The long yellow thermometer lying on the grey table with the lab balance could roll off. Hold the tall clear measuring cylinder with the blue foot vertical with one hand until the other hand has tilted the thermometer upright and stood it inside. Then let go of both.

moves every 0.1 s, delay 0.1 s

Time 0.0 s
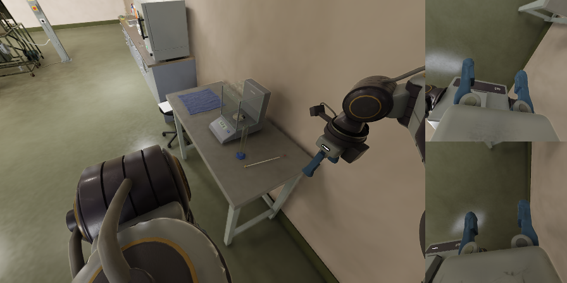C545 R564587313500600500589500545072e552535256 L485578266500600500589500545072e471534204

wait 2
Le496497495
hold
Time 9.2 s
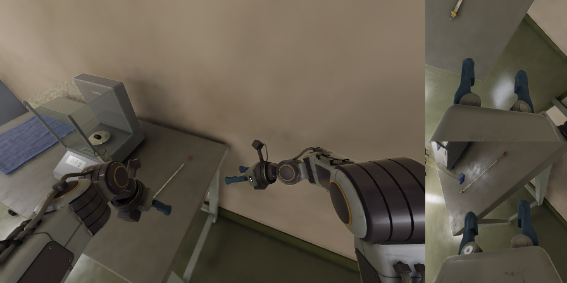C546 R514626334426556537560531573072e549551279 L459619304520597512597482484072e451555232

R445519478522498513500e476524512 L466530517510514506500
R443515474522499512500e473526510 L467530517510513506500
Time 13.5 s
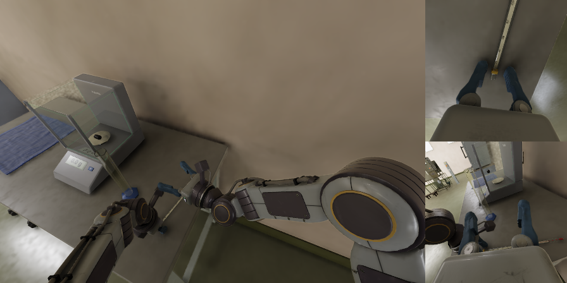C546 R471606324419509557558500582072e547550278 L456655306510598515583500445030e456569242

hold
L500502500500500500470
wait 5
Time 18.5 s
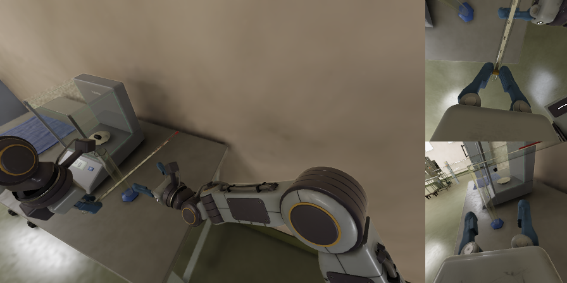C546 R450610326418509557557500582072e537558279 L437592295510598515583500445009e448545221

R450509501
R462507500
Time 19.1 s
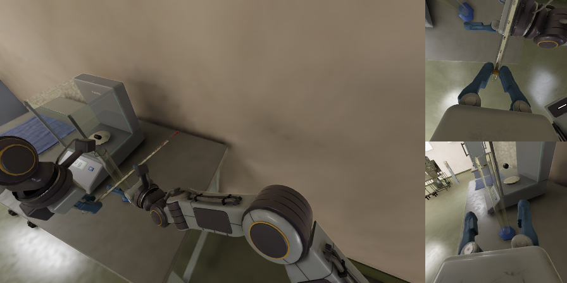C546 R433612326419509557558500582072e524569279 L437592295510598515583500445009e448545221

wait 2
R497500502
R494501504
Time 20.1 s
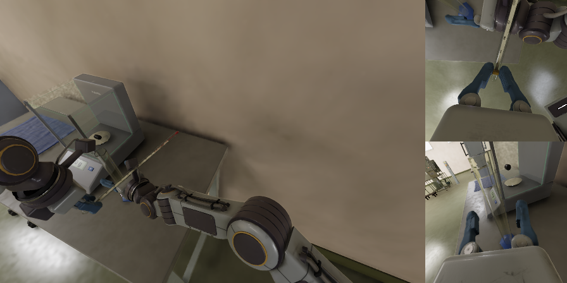C546 R423614333418509557557500582057e517582277 L437592295510598515583500445009e448545221

R486501509
R492500505
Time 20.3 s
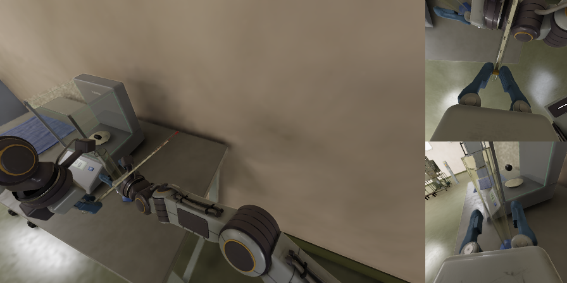C546 R420614335418509557557500582050e515587276 L437592295510598515583500445009e448545221

hold
hold
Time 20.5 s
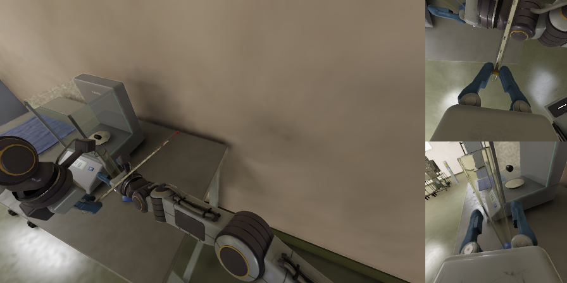C546 R419614336418509557557500582050e514589276 L437592295510598515583500445009e448545221

hold
R500500500500500500474
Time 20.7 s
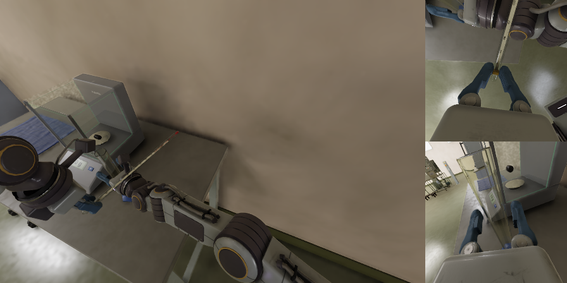C546 R419614336419509557557500582050e514590276 L437592295510598515583500445009e448545221

hold
hold
hold
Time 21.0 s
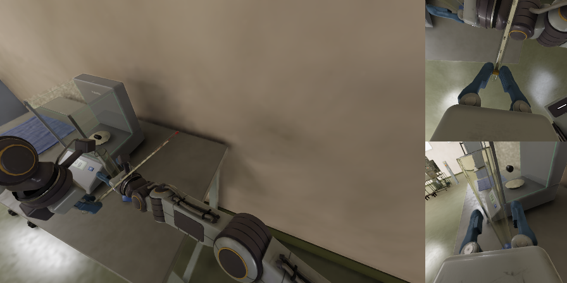C546 R419614336419509557557500582047e514590276 L437592295510598515583500445009e448545221

hold
hold
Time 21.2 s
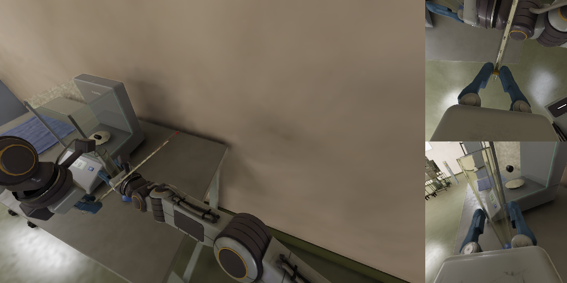C546 R419614336419509557557500582032e514590276 L437592295510598515583500445009e448545221

hold
hold
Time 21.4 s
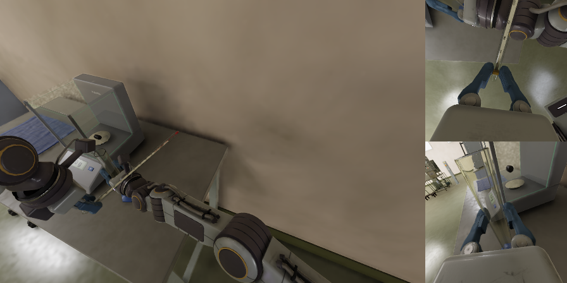C546 R419614336419509557557500582025e514590276 L437592295510598515583500445009e448545221

hold
L500500499500499499500
L501500499
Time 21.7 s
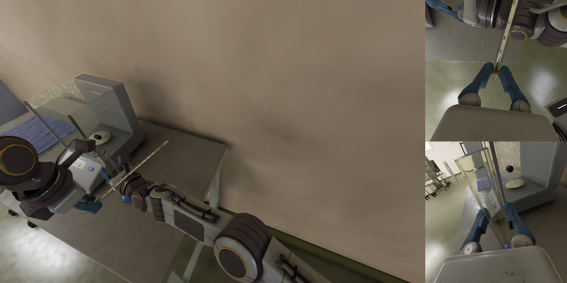C546 R419614336419509557557500582025e514590276 L437592295510598515583500445009e448545221

L502500496499496496500
L504500494498494493500
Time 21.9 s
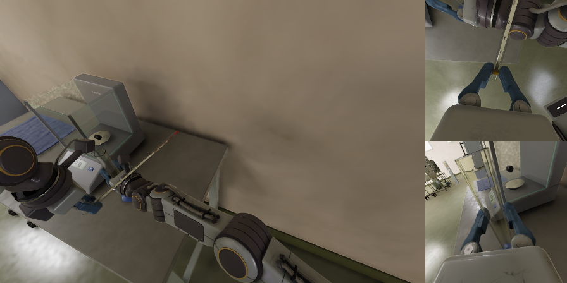C546 R419614336418509557557500582025e514590276 L437592295511598515584499445009e448545221

L506499490497490489500
L508498487496488486500
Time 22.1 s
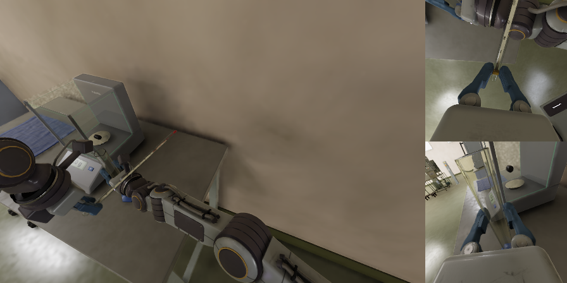C546 R419614336418509557557500582025e514590276 L438592293515598514586494450009e446545220

L510497485495485483500
L511496484494484481500
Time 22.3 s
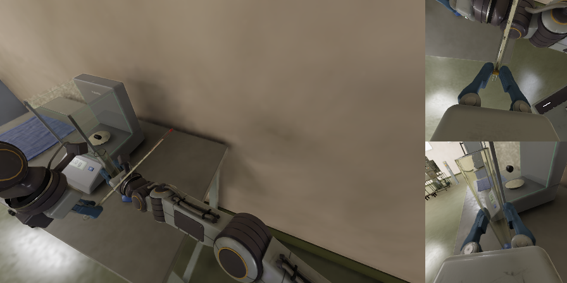C546 R419614336418509557557500582025e514590276 L439592292521597514589488455009e445544219

L511494485494483481500
L511493486494484480500
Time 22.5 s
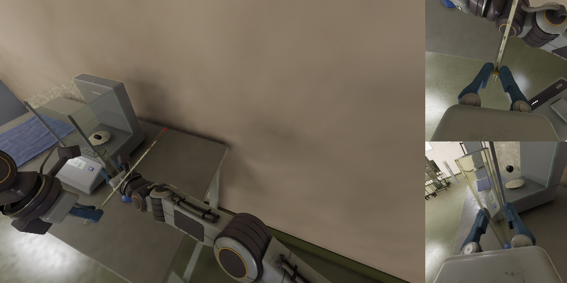C546 R419614336418509557557500582025e514590276 L441591289529595513590477464009e441544216

L511492487494484480500
L511490487494484480500
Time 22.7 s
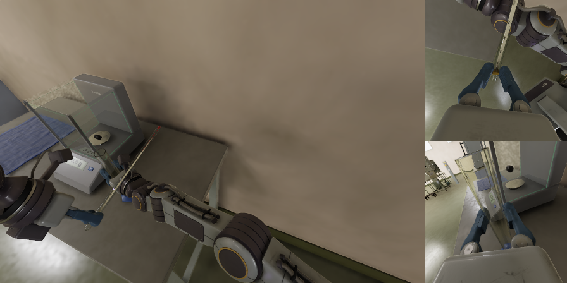C546 R419614336418509557557500582025e514590276 L443590287538592513590466473009e437544214

L510489489494484480500
L510487490494484480500
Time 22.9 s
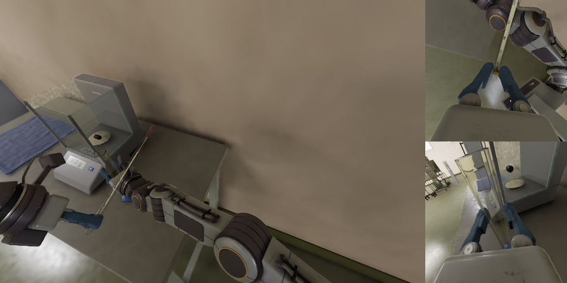C546 R419614336418509557557500582025e514590276 L445588285549586515587453485009e431546210

L510486491494484480500
L510484492494485479500
